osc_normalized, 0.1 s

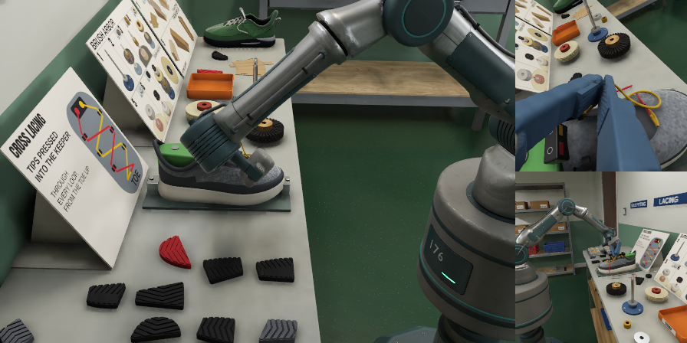R 568 -260 977, -40 -81 -44, -59 59 -56, 0. Base. Camera 849 650 1502, -29 -79 -54, -94 34 2

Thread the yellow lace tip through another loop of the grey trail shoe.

[0.000, 0.000, 0.000, 0.000, 0.000, 0.000, 1.00, 0.000, 0.000, 0.000]
